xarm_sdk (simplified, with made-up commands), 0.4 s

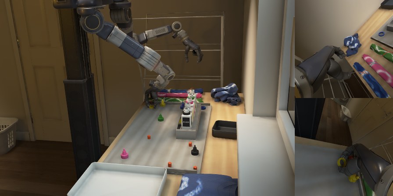R 248 159 25, 0 0 -100, -86 50 0, 29, tips 15 24 124, 24 66 126, 6 68 125, -10 40 63, -21 39 57. L 464 459 227, 0 0 -100, -97 26 0, 60, tips 15 -9 124, 24 -84 125, 7 -84 125, -10 -40 66, -22 -39 60. Base. Camera 652 -1601 674, -22 92 -32, 97 22 -5
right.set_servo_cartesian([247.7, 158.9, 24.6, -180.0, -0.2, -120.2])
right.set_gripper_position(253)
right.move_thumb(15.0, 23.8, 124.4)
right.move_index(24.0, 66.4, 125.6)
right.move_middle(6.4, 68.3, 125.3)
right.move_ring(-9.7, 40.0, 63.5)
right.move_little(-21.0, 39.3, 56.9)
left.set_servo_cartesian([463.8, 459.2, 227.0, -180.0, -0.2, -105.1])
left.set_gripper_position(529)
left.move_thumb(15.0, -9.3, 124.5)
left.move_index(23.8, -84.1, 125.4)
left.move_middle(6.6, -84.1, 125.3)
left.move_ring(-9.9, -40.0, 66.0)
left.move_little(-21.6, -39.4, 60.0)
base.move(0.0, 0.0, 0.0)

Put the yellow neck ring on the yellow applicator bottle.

right.set_servo_cartesian([268.6, 134.1, 71.9, -180.0, -0.2, -120.2])
right.set_gripper_position(120)
right.move_thumb(16.0, 37.2, 121.1)
right.move_index(22.9, 58.4, 124.0)
right.move_middle(6.4, 62.2, 123.3)
right.move_ring(-9.7, 40.0, 60.5)
right.move_little(-20.0, 39.3, 55.1)
left.set_servo_cartesian([463.5, 459.4, 227.1, -179.9, -0.1, -105.1])
left.set_gripper_position(532)
left.move_thumb(15.2, -9.0, 124.5)
left.move_index(23.8, -84.3, 125.4)
left.move_middle(6.8, -84.2, 125.4)
left.move_ring(-10.0, -40.0, 66.0)
left.move_little(-21.4, -39.4, 60.1)
